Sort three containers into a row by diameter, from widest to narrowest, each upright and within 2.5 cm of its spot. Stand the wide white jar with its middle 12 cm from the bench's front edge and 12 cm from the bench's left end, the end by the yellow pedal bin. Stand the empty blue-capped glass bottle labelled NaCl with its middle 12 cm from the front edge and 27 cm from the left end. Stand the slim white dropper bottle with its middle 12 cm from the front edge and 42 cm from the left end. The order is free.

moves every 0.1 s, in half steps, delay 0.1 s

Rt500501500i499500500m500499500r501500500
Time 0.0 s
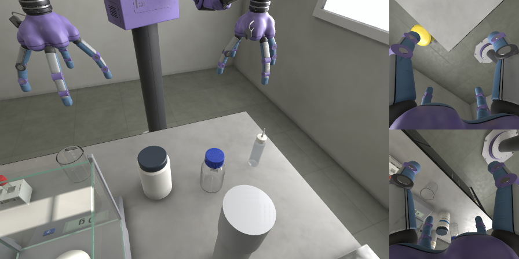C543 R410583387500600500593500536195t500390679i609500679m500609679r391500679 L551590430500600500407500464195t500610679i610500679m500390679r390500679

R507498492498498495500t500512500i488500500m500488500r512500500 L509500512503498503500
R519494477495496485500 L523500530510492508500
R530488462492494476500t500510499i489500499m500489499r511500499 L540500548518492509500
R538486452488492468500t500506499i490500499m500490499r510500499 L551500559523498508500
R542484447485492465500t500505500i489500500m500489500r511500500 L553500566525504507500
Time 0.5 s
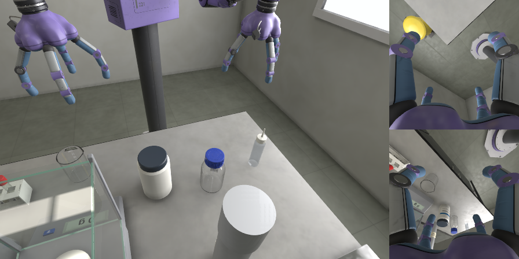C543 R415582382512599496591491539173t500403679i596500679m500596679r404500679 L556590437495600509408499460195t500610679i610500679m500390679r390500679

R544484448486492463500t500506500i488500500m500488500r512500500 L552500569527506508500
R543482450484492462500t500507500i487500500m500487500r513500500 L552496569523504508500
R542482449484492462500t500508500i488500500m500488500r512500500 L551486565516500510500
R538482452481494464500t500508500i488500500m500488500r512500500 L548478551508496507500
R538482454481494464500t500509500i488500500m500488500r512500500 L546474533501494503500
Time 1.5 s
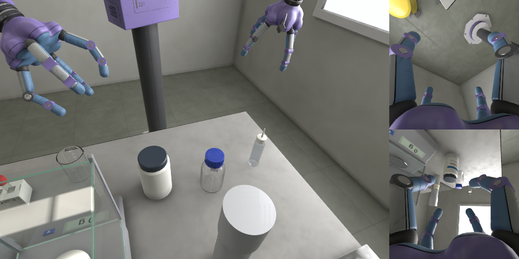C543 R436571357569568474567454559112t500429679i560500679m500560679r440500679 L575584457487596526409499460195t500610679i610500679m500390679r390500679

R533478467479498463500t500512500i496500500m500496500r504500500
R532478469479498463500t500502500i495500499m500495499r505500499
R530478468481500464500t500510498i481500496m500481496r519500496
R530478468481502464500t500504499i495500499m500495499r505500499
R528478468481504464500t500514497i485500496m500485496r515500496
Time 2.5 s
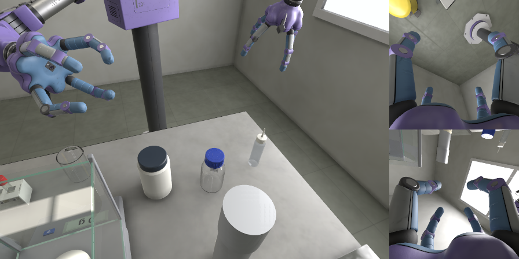C543 R452556341591502458537447577091t500445678i555500678m500555678r445500678 L575585458488596526409499460195t500610679i610500679m500390679r390500679

R536464483481512464500
R539460486482514466500
R541456485484516467500
R544456484486520467500
R547456483490524469500
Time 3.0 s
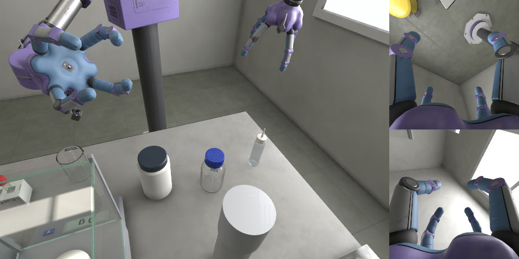C543 R461545336581469451530450581092t500444679i556500679m500556679r444500679 L575585458488596526409499460195t500610679i610500679m500390679r390500679

R553462476495528473500
R561470471502530475500
R558482474509528482500
R544492484510520489500
R529494489509514493500
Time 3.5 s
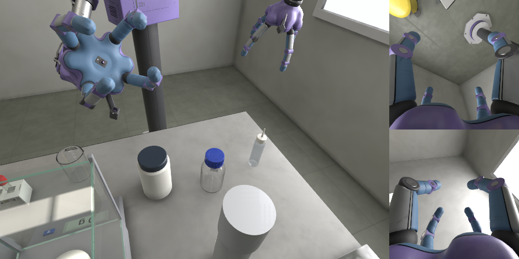C543 R474537329560454434538444573092t500444679i556500679m500556679r444500679 L575585458488596526409499460195t500610679i610500679m500390679r390500679

R525498490508512494500
R529498489510510497500
R531500490510510497500
R548504490518516498500
R568512493527520501500
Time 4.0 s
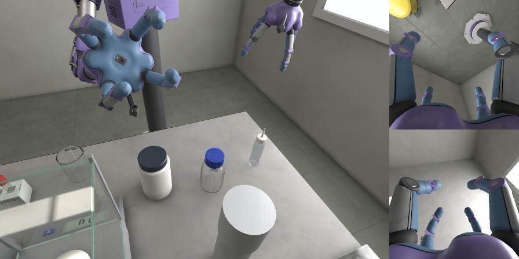C543 R481537326551458425543436564092t500444679i556500679m500556679r444500679 L575585458488596526409499460195t500610679i610500679m500390679r390500679

R585520500534518506500
R587532507536514513500
R585542518534506517500
R583548523533498520500
R580550526534494523500
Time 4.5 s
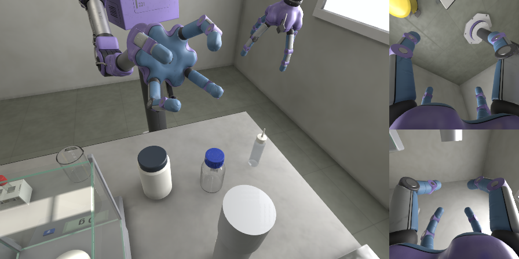C543 R503546327544486411555426538092t500444679i556500679m500556679r444500679 L575585458488596526409499460195t500610679i610500679m500390679r390500679

R577548527532490524500
R574544531532488524500
R570544529532488524500
R567540532532488522500
R564540534532488522500
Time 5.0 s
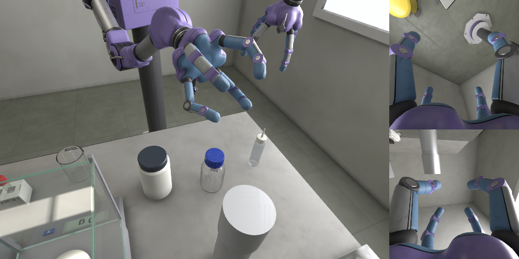C543 R523559334550521416567430523092t500444679i556500679m500556679r444500679 L575585458488596526409499460195t500610679i610500679m500390679r390500679

R559538536532488524500
R559538538530488523500
R557540544530488523500
R552544546532488524500
R550550550532486524500
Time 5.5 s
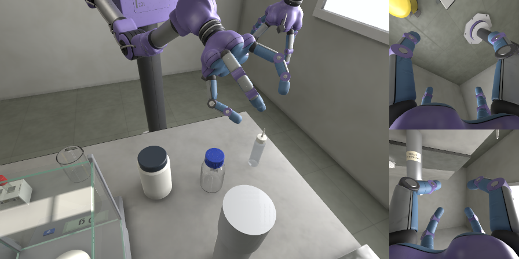C543 R538571345551553432579440513092t500444679i556500679m500556679r444500679 L575585458488596526409499460195t500610679i610500679m500390679r390500679

R550554550530484523500
R548562551527484525500
R544564550525486524500
R536560542522488521500
R527546531515492516500
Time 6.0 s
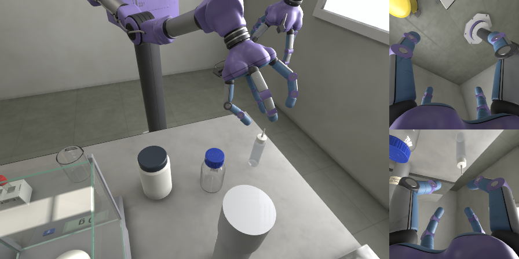C543 R551587359544577454589455510092t500444679i556500679m500556679r444500679 L575585458488596526409499460195t500610679i610500679m500390679r390500679

R513528517509496510500
hold
hold
hold
hold
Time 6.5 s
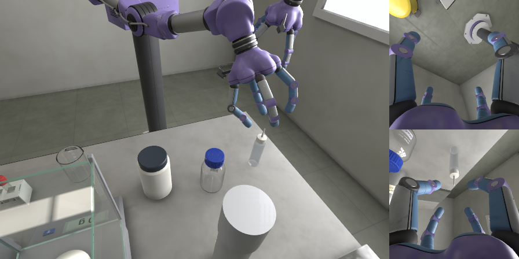C543 R553593362541582460591460510092t500444679i556500679m500556679r444500679 L575585458488596526409499460195t500610679i610500679m500390679r390500679

R500526500
R499558502
R499588502
R501600503
R499600502
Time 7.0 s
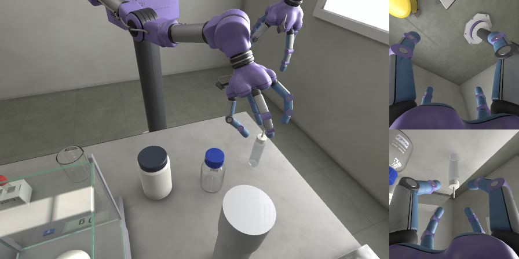C543 R553605362541582460591460510092t500444679i556500679m500556679r444500679 L575585458487596526409499460195t500610679i610500679m500390679r390500679

R499588502
R499564502
R499544502
R500520500
R500508500
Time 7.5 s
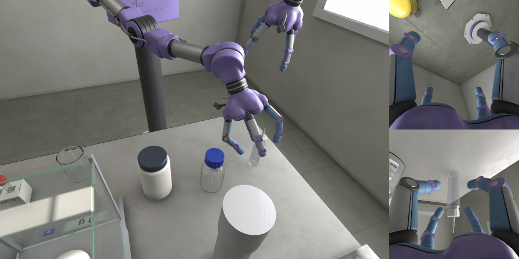C543 R553624363541582460591460510092t500444679i556500679m500556679r444500679 L575585458488596526409499460195t500610679i610500679m500390679r390500679

hold
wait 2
Rt500511500i488500500m500488500r511500500
hold
Rt500511500i488500500m500488500r512500500
Rt500511500i488500500m500488500r512500500
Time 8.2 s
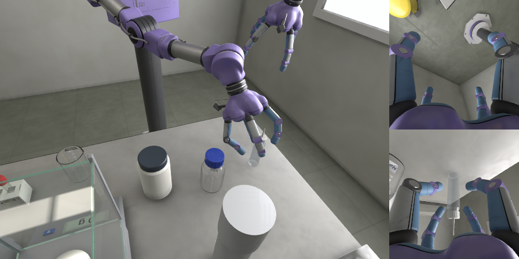C543 R553624363541582460591460510076t500452679i548500679m500548679r451500679 L575585458487596526409499460195t500610679i610500679m500390679r390500679

Rt500511500i488500500m500488500r512500500
Rt500511500i488500500m500488500r512500500
Rt500511500i487500500m500487500r512500500
Rt500511500i487500500m500487500r512500500
Rt500512500i487500500m500487500r512500500
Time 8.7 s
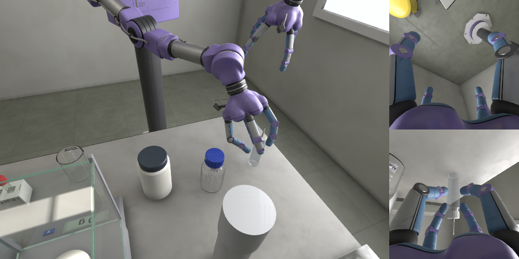C543 R553624363541582460591460510043t500469679i531500679m500531679r468500679 L575585458487596526409499460195t500610679i610500679m500390679r390500679

Rt500500499i498500498m500497498r502500498
Rt500502497i493500495m500492494r507500495
Rt500506494i488499491m500487490r513500491
R500490500t500509495i486500492m500487493r513501493
R500470500t500508496i487500493m500490495
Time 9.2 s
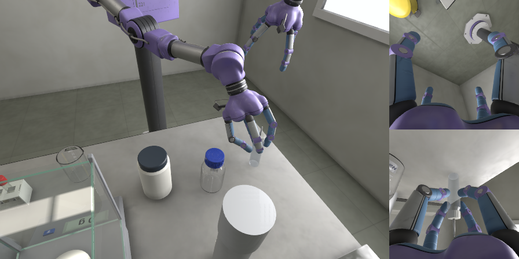C543 R553624363541582460591460510032t500473678i526500678m500524678r473499678 L575585458487596526409499460195t500610679i610500679m500390679r390500679

R500458500
R500458500r511502495
R500470500
R500486500
hold
